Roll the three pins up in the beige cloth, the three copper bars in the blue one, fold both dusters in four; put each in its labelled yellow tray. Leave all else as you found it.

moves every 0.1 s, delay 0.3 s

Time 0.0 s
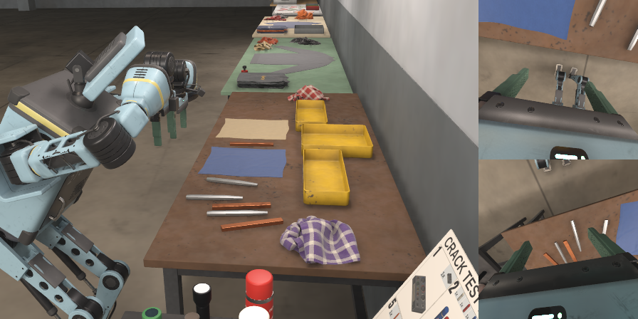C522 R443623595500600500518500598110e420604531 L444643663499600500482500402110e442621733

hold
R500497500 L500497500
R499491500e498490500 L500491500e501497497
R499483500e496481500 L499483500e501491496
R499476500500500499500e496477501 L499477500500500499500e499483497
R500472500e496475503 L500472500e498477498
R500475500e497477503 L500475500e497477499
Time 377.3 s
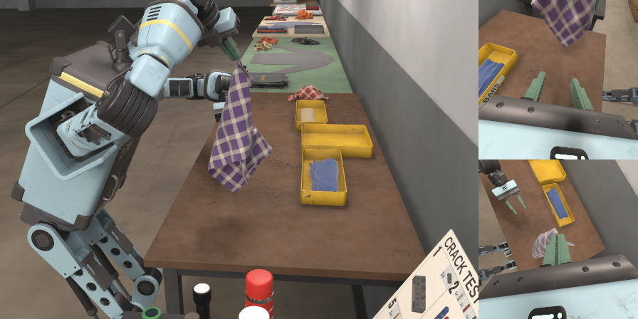C522 R497560567548574547587466466002e443572493 L493636633511558419401512495049e453622745

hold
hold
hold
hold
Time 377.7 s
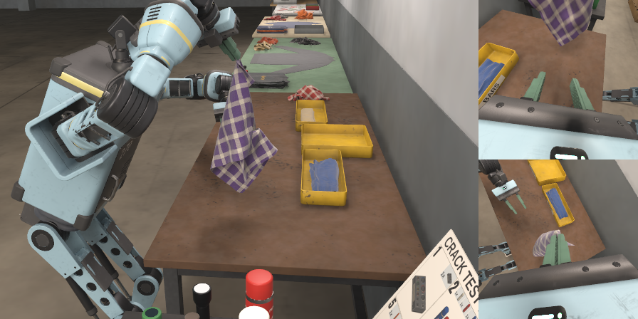C522 R497560567548574547587466466002e443572493 L493636633511558419401512495049e453622745

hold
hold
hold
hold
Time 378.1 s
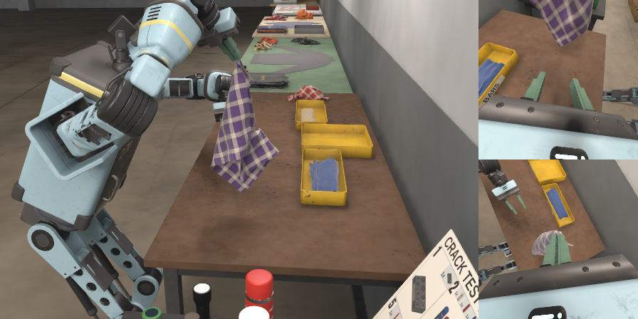C522 R497560567548574547587466466002e443572493 L493636633511558419401512495049e453622745

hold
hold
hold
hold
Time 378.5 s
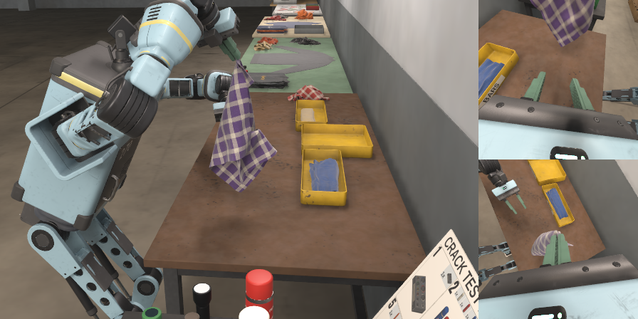C522 R497560567548574547587466466002e443572493 L493636633511558419401512495049e453622745

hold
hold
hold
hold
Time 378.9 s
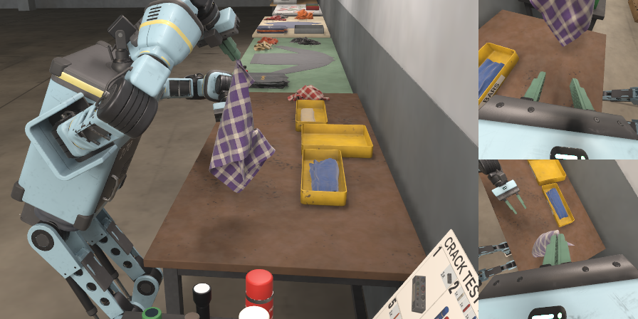C522 R497560567548574547587466466002e443572493 L493636633511558419401512495049e453622745

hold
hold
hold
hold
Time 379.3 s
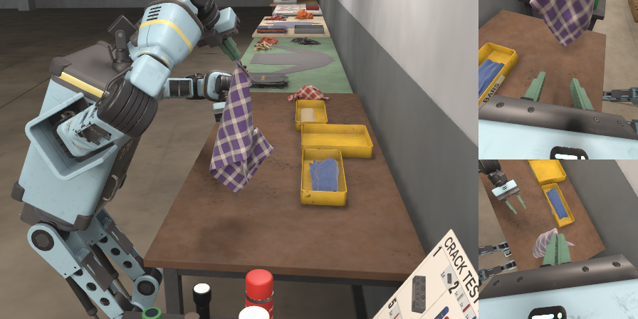C522 R497560567548574547587466466002e443572493 L493636633511558419401512495049e453622745

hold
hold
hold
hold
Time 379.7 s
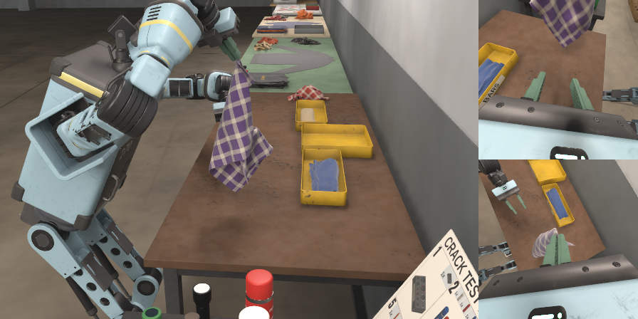C522 R497560567548574547587466466002e443572493 L493636633511558419401512495049e453622745

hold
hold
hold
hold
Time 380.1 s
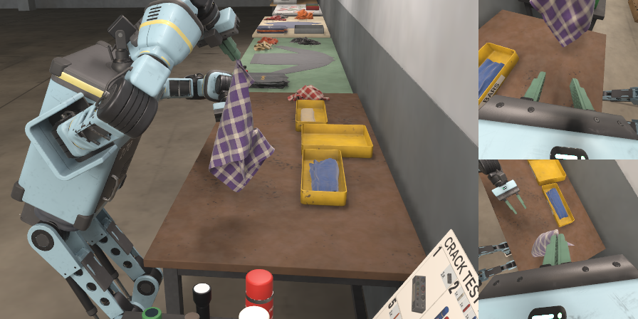C522 R497560567548574547587466466002e443572493 L493636633511558419401512495049e453622745

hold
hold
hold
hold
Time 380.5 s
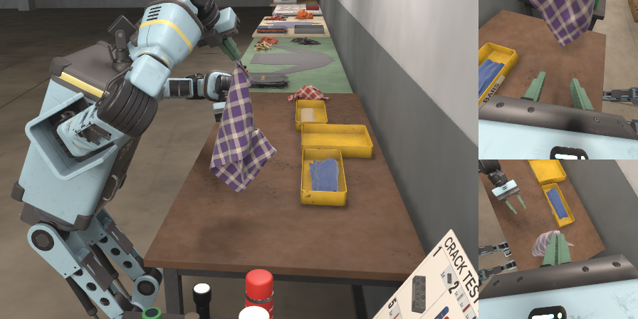C522 R497560567548574547587466466002e443572493 L493636633511558419401512495049e453622745

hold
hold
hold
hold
